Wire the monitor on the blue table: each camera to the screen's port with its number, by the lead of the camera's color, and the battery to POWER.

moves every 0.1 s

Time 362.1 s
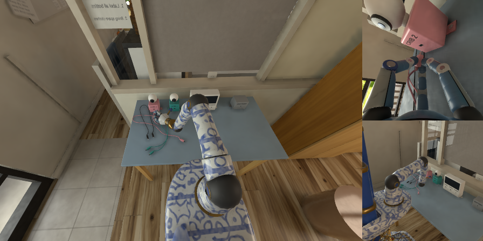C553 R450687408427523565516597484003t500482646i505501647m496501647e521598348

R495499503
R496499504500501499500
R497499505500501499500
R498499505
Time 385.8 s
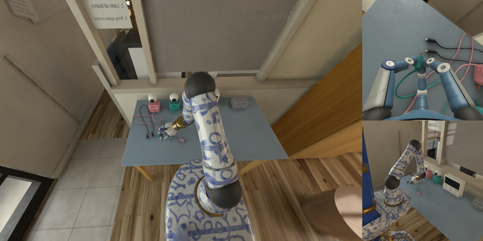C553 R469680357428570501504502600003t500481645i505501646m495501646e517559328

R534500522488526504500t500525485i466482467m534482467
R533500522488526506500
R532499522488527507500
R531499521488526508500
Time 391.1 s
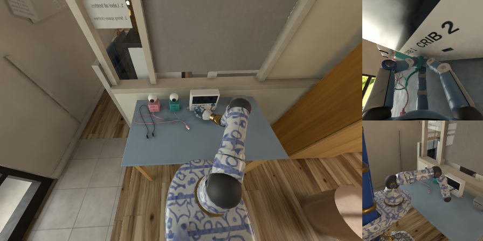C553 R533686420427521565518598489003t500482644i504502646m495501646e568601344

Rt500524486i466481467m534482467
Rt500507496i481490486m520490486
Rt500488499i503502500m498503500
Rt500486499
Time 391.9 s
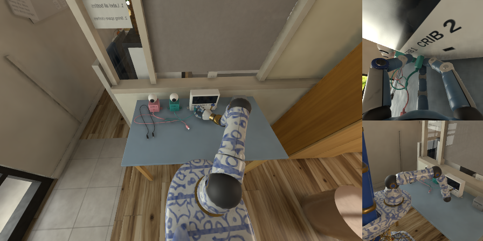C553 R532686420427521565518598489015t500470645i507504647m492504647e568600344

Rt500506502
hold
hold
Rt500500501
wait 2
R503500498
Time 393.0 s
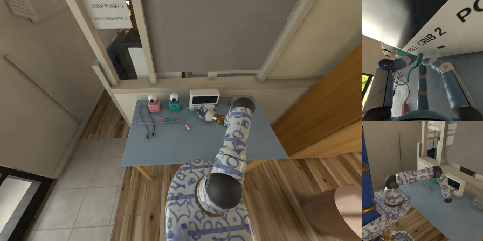C553 R539684416427521565519598489013t500474647i507504647m492505647e571597342

R510479491510494481500t500499500m501499499
R501483492513491476500
R497488492514489475500
R495492492514488475500
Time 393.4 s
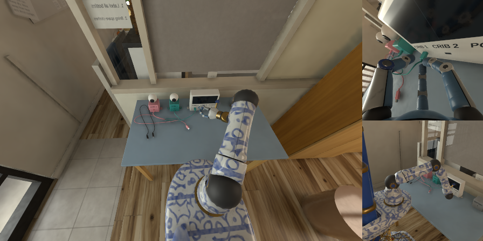C553 R541677412428534561549586510013t500473647i507504647m492504647e567584340

R494493493513488475500
R493495493513487475500
R492496493512485476500
R493496493512484476500
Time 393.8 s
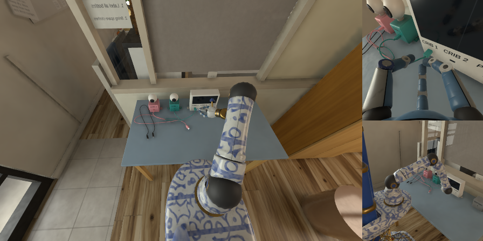C553 R539675409432548556572559537013t500473647i507504647m492504647e559575339

R493497493512483476500
R493498494511483478500
R493498495511482478500
R494497495511480478500e479488497
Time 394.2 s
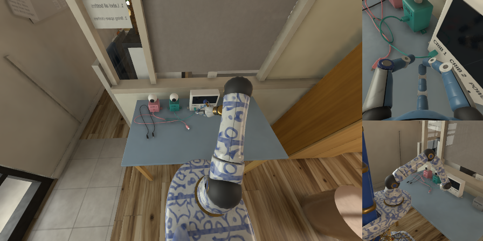C553 R536674406438561549573523564013t500473647i507504647m492504647e552569337

R493498494510480479500
R493498494509479480500
R494498495509478480500
R493498495508477481500
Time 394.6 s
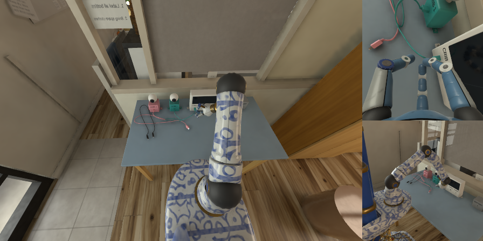C553 R533674403444572540551491586013t500473647i507504647m492504647e544564335

R493499495508477482500
R493498495508476482500
R493498495507475483500
R494498495506475484500
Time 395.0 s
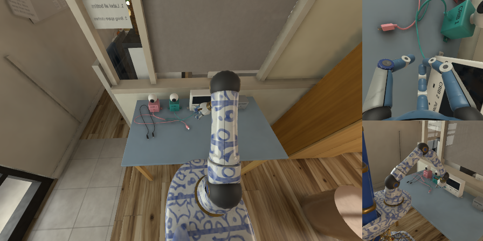C553 R530674401452582531512471595013t500473647i507504647m492504647e537561333

R494499495505474485500
R493499495504473485500
R493499495504473486500e482499498
R493499495504473487500e483500498
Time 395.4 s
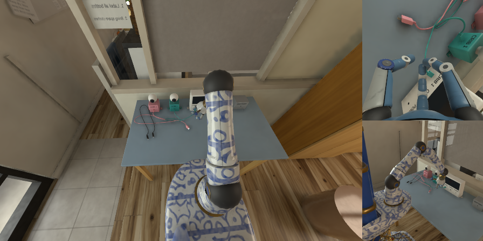C553 R528674398461590520468466588013t500473647i507504647m492504647e531560332

R493499495503472488500e485501498
R493499495502471489500
R493499495501471490500
R492500494500470490500
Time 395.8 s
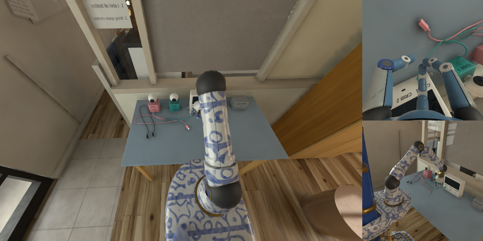C553 R525673395470595509428472564013t500473647i507504647m492504647e526560331

R493500494500470491500
R492501494499470492500
R492501494498470493500
R492501494498470494500e488506502
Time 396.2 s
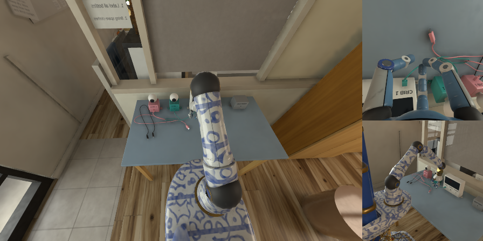C553 R522674392481598497405482525013t500473647i507504647m492504647e522562332

R492501494497470495500e489507503
R491502493496470496500e491508504
R492502493495470497500e492508504
R491503492494470498500e492509504
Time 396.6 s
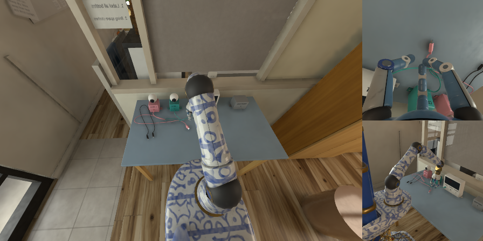C553 R519675389492599485403489480013t500473647i507504647m492504647e517565333

R490505492494472499500
R490506492495476500500
R490506491496481500500
R492505493497490500500
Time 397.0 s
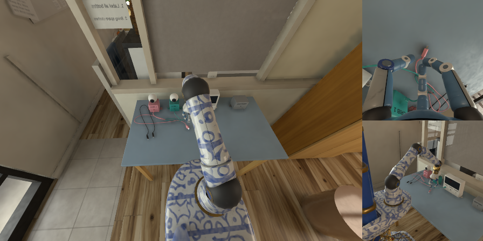C553 R515677385500597476416487447013t500473647i507504647m492504647e515568334

R495504495
hold
R499500499
hold
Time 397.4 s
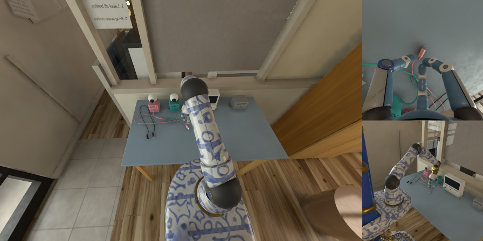C553 R513678384500597475417486445013t500473647i507504647m492504647e514569334

hold
R500500500
hold
Rt500493500
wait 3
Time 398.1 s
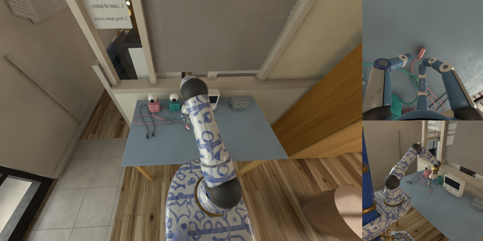C553 R513678384500597475417486445018t500466647i507504647m492504647e514569334

hold
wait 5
R498504498
R496509496
R494514495
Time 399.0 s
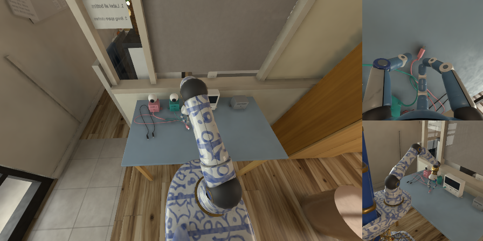C553 R513680383500597475417486445018t500466647i507504647m492504647e514570335

R494518494
R497518493
R500516493
R501512495
